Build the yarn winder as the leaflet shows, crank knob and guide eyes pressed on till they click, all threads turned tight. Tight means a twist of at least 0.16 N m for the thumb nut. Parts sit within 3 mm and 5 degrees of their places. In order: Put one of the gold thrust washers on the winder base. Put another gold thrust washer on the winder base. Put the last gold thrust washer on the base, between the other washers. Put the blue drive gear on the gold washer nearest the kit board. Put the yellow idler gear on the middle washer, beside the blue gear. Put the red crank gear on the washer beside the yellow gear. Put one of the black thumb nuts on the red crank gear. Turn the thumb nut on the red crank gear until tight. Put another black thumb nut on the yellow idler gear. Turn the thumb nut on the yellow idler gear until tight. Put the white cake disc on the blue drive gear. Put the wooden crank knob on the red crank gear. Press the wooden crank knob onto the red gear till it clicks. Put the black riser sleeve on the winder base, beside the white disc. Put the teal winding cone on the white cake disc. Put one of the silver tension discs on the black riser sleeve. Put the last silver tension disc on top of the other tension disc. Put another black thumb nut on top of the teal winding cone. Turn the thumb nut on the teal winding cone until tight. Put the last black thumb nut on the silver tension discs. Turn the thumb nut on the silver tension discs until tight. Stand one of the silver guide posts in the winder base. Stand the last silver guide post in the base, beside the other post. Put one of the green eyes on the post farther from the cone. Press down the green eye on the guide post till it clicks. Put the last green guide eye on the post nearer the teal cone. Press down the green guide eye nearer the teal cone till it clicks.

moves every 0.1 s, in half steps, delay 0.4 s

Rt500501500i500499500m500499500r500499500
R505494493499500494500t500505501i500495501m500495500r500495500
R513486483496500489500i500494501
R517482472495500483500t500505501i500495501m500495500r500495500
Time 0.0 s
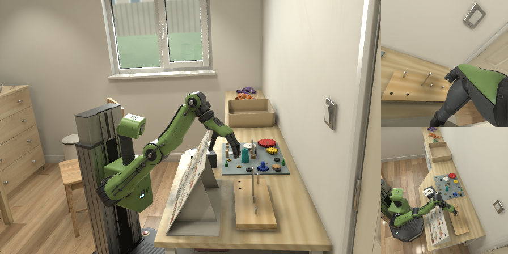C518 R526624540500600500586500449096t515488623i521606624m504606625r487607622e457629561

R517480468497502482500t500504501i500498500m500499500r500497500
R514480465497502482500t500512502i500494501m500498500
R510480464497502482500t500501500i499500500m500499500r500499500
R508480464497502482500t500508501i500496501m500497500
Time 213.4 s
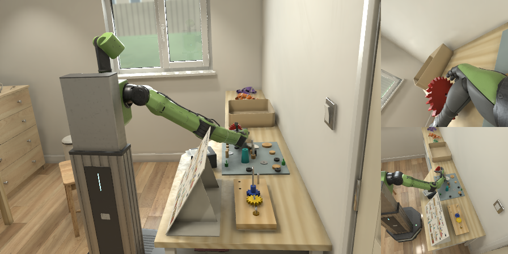C518 R556668717453514587588516545096t515482620i521612620m504612622r487613619e508627620

Rm500495500r500494500
Rt500498499i500502499m500495500r500495500
Rm500495500r500494500
Rm500495500r500494500
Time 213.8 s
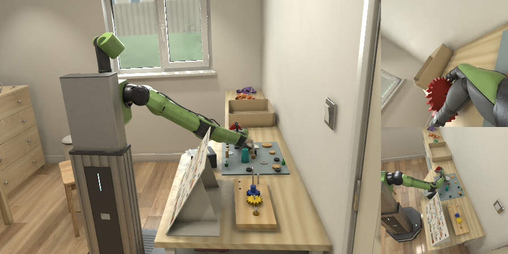C518 R556668717453514587588516545096t515488623i521606624m504605625r488605621e508627620

Rt500510502i500499500m500499500r500501500
Rt501521505i500494502m500497501
Rt501531504i500488503m500494500
Rt500528503i499487503m500489500r500496501
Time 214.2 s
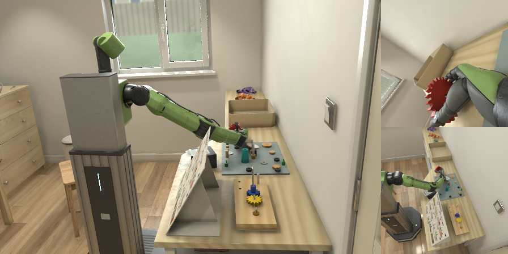C518 R556668717453514587588516545096t515488623i521606624m504600625r488598621e508627620

Rt499525502m500488500r500493501
R500498500t498526501i500485504m500486500r500492501
R500494500500498500500
R499490502
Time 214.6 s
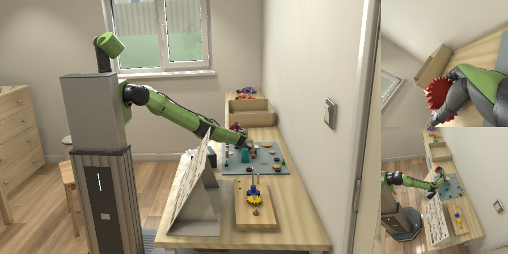C518 R556668717453514587588516545093t516494625i521605624m504600625r488599621e508627620

R496486505500498500500
R495484506500496500500
R496482509
R494478511500496500500
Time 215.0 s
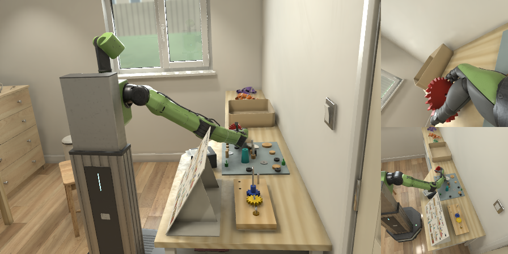C518 R556668717453514587588516545091t516494625i521603625m503598625r488597622e509627620

R494478511500496500500
R497484508
Rt498528501m501489500r500494500
hold
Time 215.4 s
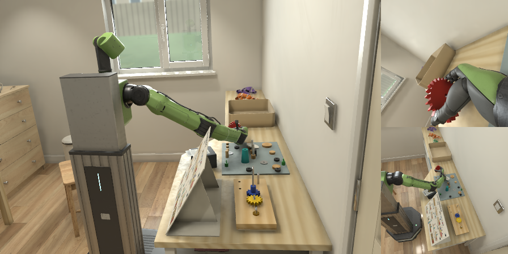C518 R555664719451514586587516547091t515494624i521603625m503598625r488596622e510624620

hold
R498480506500496497500
R498460513499494494500
R502444524496492485500
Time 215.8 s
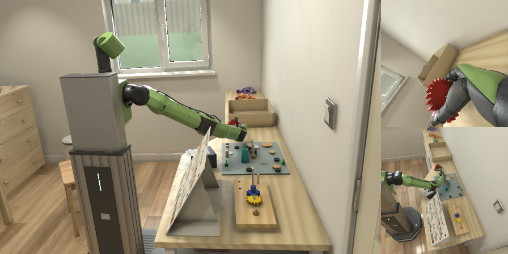C518 R554662720450514585586516548091t515494624i521603625m503598625r488596622e511623620

R504442528495494476500
R506442532495496471500t501529501m501488500r499493501
R505448529495498471500
R505452529494500468500
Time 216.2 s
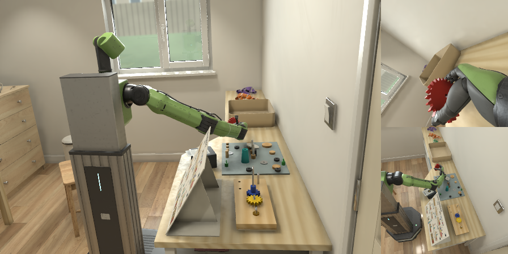C518 R554658721448515584585515550091t514494624i521602625m503598626r488596621e512621620

R503454530494500468500
R503454530496500469500
R502454527496500469500
R502454527496502469500
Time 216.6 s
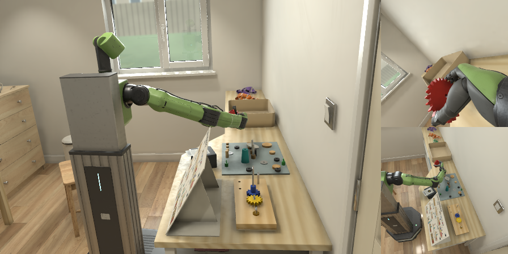C518 R555647727449528582585501553091t514494624i521602625m503597626r487596622e516612622

R499454527495502471500
R498454526493502470500
R497454523494500468500
R496456522496500469500
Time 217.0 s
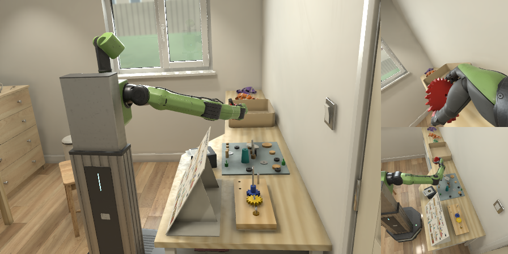C518 R557638734458543580583482553091t515494624i521602625m503597626r487596622e518603624

R497456520496502469500
R497454520496502469500
R495454519496502469500
R494458518495502471500
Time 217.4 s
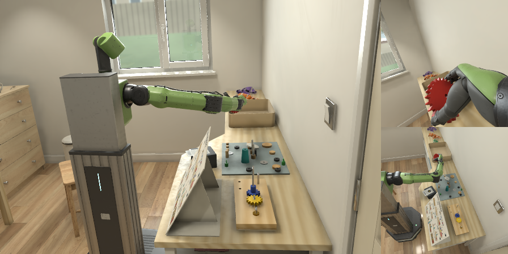C518 R557630738468553578579469553091t515494624i521602625m503597626r487596622e519597625

R494462515495502474500
R496476509496502485500
Rt498529501
R500498500500500500500
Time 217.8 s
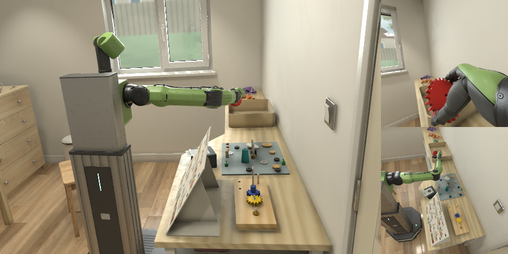C518 R557620743483562577570452554091t515494624i521602625m503597626r487595622e520589627

hold
hold
hold
B498500501
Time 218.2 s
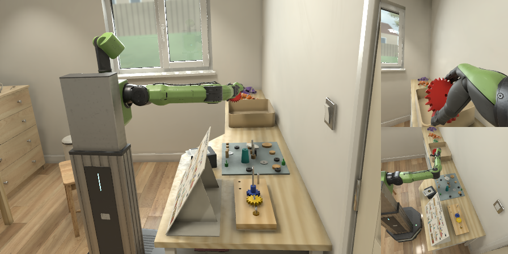C518 R556616744490565575566447554091t515494624i521602625m503597626r487595622e521586627

B491500503
B481500506
B469500509
B459500512
B451499515
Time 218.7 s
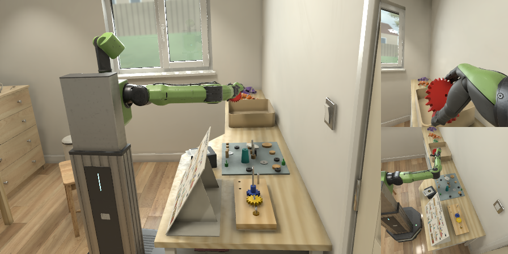C518 R556616744490565575565447554091t514494624i521602625m503597626r487595622e520586627

B444499518
B437499519
B432499519
R498498496 B429499521
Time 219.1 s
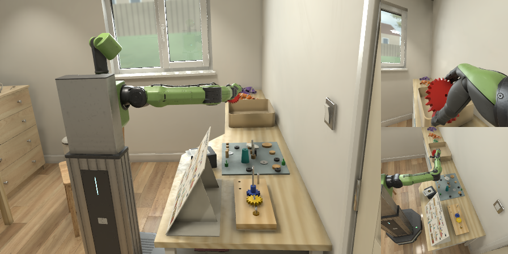C518 R551617735488565575564447556091t514494624i521602625m503597626r487595622e518587615

R497498497i500489503 B427499521
B427498521
B429498522
B433499520
